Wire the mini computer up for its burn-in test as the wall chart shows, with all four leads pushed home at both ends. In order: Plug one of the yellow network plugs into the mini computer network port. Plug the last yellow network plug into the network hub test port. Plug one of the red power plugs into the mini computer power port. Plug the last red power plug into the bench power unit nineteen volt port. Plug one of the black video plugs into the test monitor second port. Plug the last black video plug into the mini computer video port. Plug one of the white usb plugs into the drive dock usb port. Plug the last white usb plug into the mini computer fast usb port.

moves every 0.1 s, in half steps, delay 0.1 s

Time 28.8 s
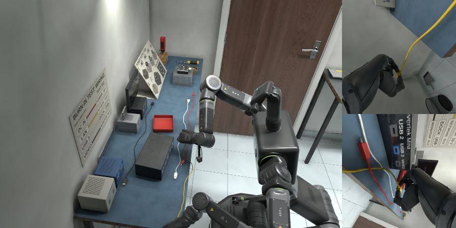C538 R529761524513568572402500518004t518533607i518558609m506545562r490543555l477542551e559689555 L506762371488568428599500483004t518467606i518441608m506455563r490457556l478458551e595719352

R490498433e482534449 L495498441t500491495i502511493
R492498448e482544466 L496498453t501489494i503513492
R494498462e484544477 L495496468t500492496i502510494m500500499
R497498479r500500501l501500500e492524487 L499494484
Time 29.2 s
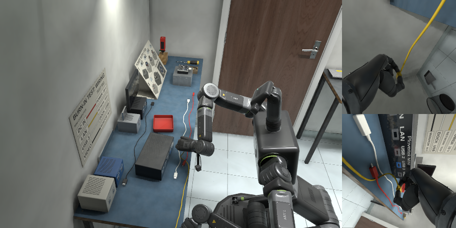C538 R527761511513568572402500518004t518533607i518558609m506545562r490543555l477542551e556695545 L505762360488568428599500483004t518467606i518441608m506455563r490457556l478458551e601723350

Re495516494
hold
hold
hold
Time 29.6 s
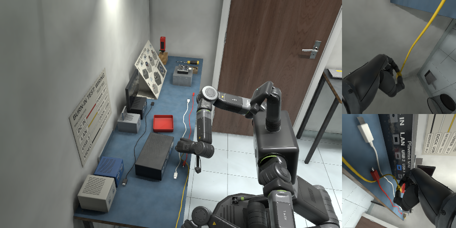C538 R526762509513568572402500518004t518533607i518558609m506545562r490543556l478542551e555699543 L504762359488568428599500483004t518467606i518441608m506455562r490457556l478458551e602724350

hold
hold
R502498504
hold
hold
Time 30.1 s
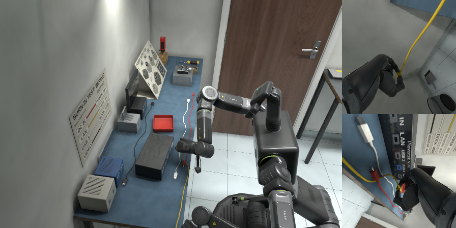C538 R526762509513568572402500518004t518533607i518558609m506545562r490543556l478542551e555699543 L504762359488568428599500483004t518467606i518441608m506455562r490457556l478458551e602724350

hold
hold
hold
hold
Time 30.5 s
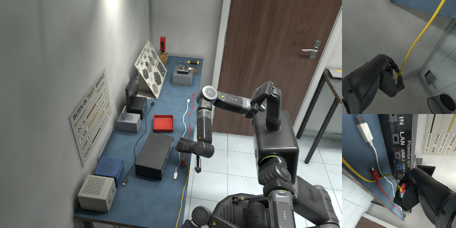C538 R526762510513568572402500518004t518533607i518558609m506545562r490543556l478542551e555699544 L504762359488568428599500483004t518467606i518441608m506455562r490457556l478458551e602724350

R502494501500498500500 L501492506500502500500
R501488498500494500500e499504504 L499486512500506500500
R501486491500486500500e497512508 L491484530502514501500
R500490486500478500500e496516509 L482488551500522500500
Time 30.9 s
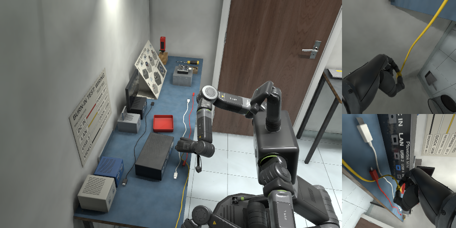C538 R526760509511568572401500515004t518533607i518558609m506545562r490543556l478542551e555698544 L504760360486568428598500481004t518467606i518441608m506455562r490457556l478458551e602723350

R497492479500470500500 L473490568500532500500
R495490475500466500500 L469488578500536500500
R496486473500464500500 L466486581500538500500
R498488474498462499500e502496511 L467486584500540500500
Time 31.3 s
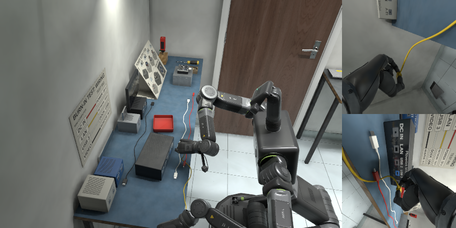C538 R525759505496568573400500494004t518533607i518558609m506545562r490543556l478542551e554699545 L498759374471568433592500460004t518467606i518441608m506455562r490457556l478458551e598721351

R497488476497462501500 L465486583502540501500t500491495i502511493
R495490475497464501500 L465486583502538501500
R495488475500464500500 L465486580503538499500t500489494i503513491e462474513
R495488475500464500500 L466488581501538498500t500493496i502510494e460472516
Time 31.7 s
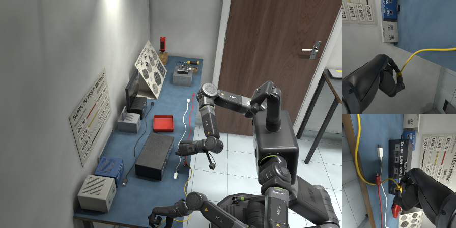C538 R523757499477568569405500469004t518533607i518558609m506545562r490543556l478542551e555698548 L489756391454568443578500437004t518467606i518441608m506455562r490457556l478458551e591717353

R497488476500464500500 L466488581500540500500t500490495i502512492e459474518
R497490476498464499500t502512494i503487492 L466490581500540500500t501488493i503514490e459476521
R495488475498462499500t501511494i502488493 L465486580502538501500t501486492i504516489e457474524
R494488477497462501500t501512494i501487492e506494516 L465486580502538501500t501484491i504518488e455472527
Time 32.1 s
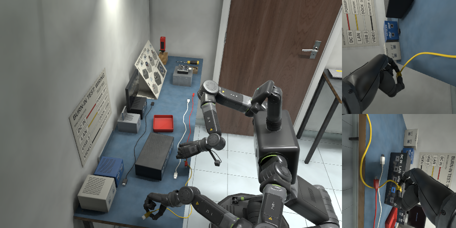C538 R521755493461568561416501446003t518533607i520558609m506545562r490543556l478542551e556695551 L482755407441569458558499419004t518467606i518441608m506455562r490457556l478458551e583712356

R496490478497464501500t502514493i502485491e504502529 L465488580502538501500t501482489i504519486
R496490478498464499500t502513494i503487493 L463486579500540500500t502481488i505520485
R496484478500464500500t501511494i502488493 L462482581500540500500e449484535
R496490478500464500500t501512493i501487492 L466488578500538500500e445500538
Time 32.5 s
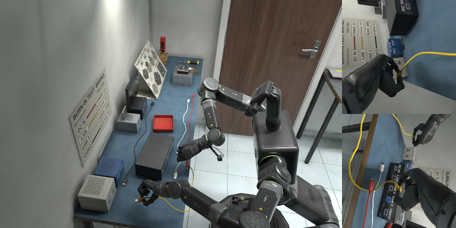C538 R519753488447569549432500426003t518533607i521558609m506545562r490543556l478542551e558694557 L473752424432569475534500406004t518467606i518441608m506455562r490457556l478458551e573705363

R494490477498462499500t502515492i501485490 L465490580502538501500
R494488477498462499500t502513493i503487492r499500499 L462486581502540501500
R495490479498462499500t502515492i502485490 L462488583500540500500
R493488478497464501500t502517491i503483489 L465486580500538500500
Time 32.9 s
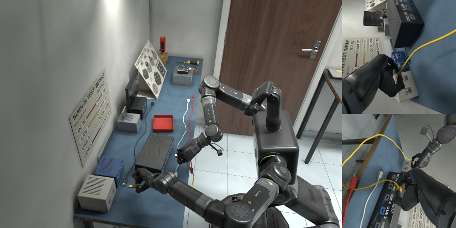C538 R517751482436569534453501412004t518533607i518558609m506545562r490543556l478542551e559695563 L465751440428569494509500400004t518467606i518441608m506455562r490457556l478458551e562705371

R494488481497468501500t502519489i504482488 L469488573502536501500
R495490482500472500500t503521487i504480485 L473490561502530501500
R496492488500478500500t503523486i505478484e506494509 L480492547500524500500
R498492492500484500500t503519489i504481487e504496508 L486492534500516500500t500483489i504519486
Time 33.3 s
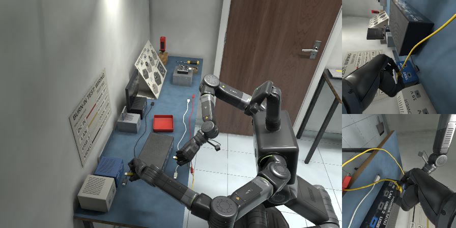C538 R515750478431569520473500404004t518533607i518558609m506545562r489543555l478542551e560696568 L459749454429570510486501401004t518467606i518441608m506455562r490457556l478458551e552711381

R501494496t502515492i503485491m500500499r500501499l500500499e502500508 L495494518502508501500t500487493i504515490r500499499l500500499
R503498499t501512494i502488493e499504502 Lt499492495i502511493m500499499
L502494501t499493496
Rr500500501l501500501 Lm500500501l501500500
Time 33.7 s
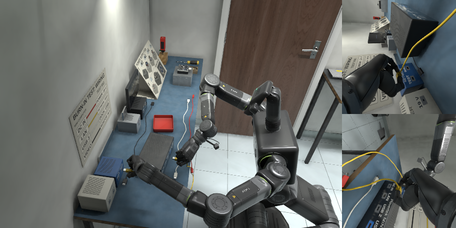C538 R515749477430569516478500402004t518533607i518558609m506545562r490544555l478542550e561695569 L457749458429569515481501402004t518467606i518441608m506454562r490456555l477458550e549713385

Lm500501501
hold
hold
hold
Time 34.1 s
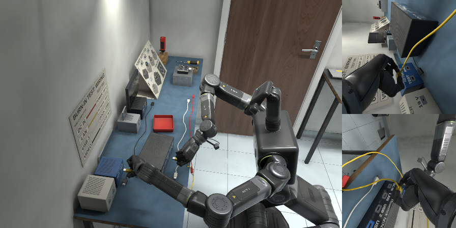C538 R515749477430569516478500402004t518533607i518558609m506545562r490543556l478542551e561695569 L457749458429569515481501402004t517467606i518441608m506455562r490456555l478458550e549713385

hold
hold
L501512503497500501500
L499528504e495508507
L498550506498502499500e494518508
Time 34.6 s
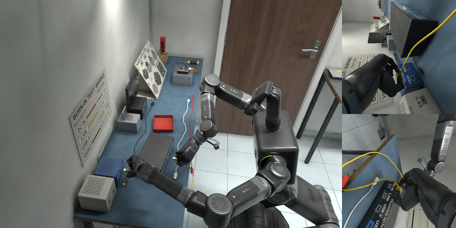C538 R515749477430569516478500402004t518533607i518558609m506545562r490543556l478542551e561695569 L457749458429569514481501402004t517467606i518441608m506455562r490456555l478458550e549714385

L497560505
L493564507
L490556508499500502500
L481538506
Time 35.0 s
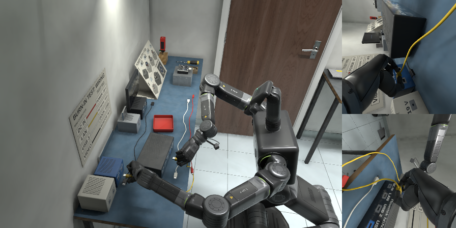C538 R515749477430569516478500402004t518533607i518558609m506545562r490543556l478542551e561695569 L456761458430570515480500402004t517467606i518441608m506455562r490456555l478458550e547718387

L476518507
L478504507
L486498503
L493496500
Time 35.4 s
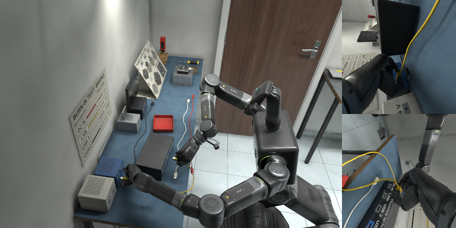C538 R515749477430569516478500402004t518533607i518558609m506545562r490543556l478542551e561695569 L451767460429569514480500402004t517467606i518441608m506455562r490456555l478458550e545723391

hold
L501496503
L501496506
L500496507
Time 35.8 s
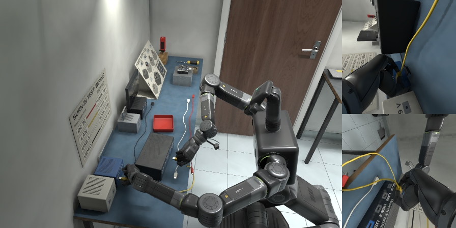C538 R515749477430569516478500402004t518533607i518558609m506545562r490543556l478542551e561695569 L450766459429569514480500402004t517467606i518441608m506455562r490456555l478458550e544723392

L500498510
L502498508
L501498506498500499500
L501498503t500492496r500500501l500501501
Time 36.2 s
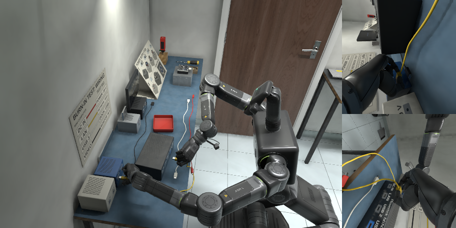C538 R515749477430569516478500402004t518533607i518558609m506545562r490543556l478542551e561695569 L450767461429569514480500402004t518467606i518441608m506455562r490456555l478458550e543723393

L500498500t500493496
L499498494t500490495i503512492
L497498491t500488494i503514491
Lt501489494
